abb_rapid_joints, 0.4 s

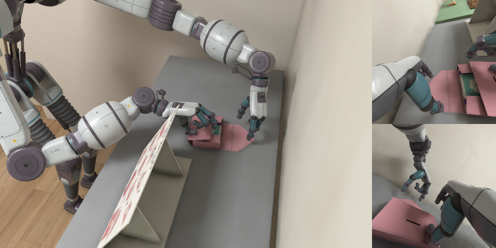R joints 42 24 -46 107 -31 -59 64, 767 -48 79, 63 -3 -77, 77 -3 63, 47, tips 21 9 140, 22 99 146, 8 54 93. L joints 91 11 -74 33 98 -67 -41, 904 42 56, -27 1 -96, -51 85 15, 58, tips 21 -5 153, 21 -113 155, 8 -55 93. Torso joints 500. Base. Camera 956 -832 886, -23 68 -69, 95 30 -2
T_ROB_R: MoveAbsJ [42.4,24.2,-46.1,106.9,-31.1,-58.7,64.3], vmax, fine, tool0;
T_ROB_R: g_MoveTo 46.9;
T_ROB_R: Set_thumb [21.1,9.3,140.0];
T_ROB_R: Set_index [22.0,99.0,146.3];
T_ROB_R: Set_middle [8.5,54.3,93.1];
T_ROB_L: MoveAbsJ [91.3,11.4,-74.0,33.3,98.3,-66.7,-40.9], vmax, fine, tool0;
T_ROB_L: g_MoveTo 58.1;
T_ROB_L: Set_thumb [21.1,-5.4,153.3];
T_ROB_L: Set_index [21.5,-112.9,154.7];
T_ROB_L: Set_middle [8.2,-54.8,93.0];
Set_torso [500.0];
Set_base [0.0,0.0,0.0];

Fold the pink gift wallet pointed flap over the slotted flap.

T_ROB_R: MoveAbsJ [42.3,24.1,-46.1,106.7,-31.7,-58.4,64.7], vmax, fine, tool0;
T_ROB_R: g_MoveTo 50.9;
T_ROB_R: Set_thumb [21.6,5.1,140.6];
T_ROB_R: Set_index [21.6,98.9,146.2];
T_ROB_R: Set_middle [8.5,54.3,93.4];
T_ROB_L: MoveAbsJ [92.8,10.1,-77.5,32.3,92.1,-63.5,-22.4], vmax, fine, tool0;
T_ROB_L: g_MoveTo 42.0;
T_ROB_L: Set_thumb [21.8,-15.6,147.4];
T_ROB_L: Set_index [21.6,-100.2,148.3];
T_ROB_L: Set_middle [8.1,-54.8,92.9];
Set_base [0.0,-0.1,0.0];
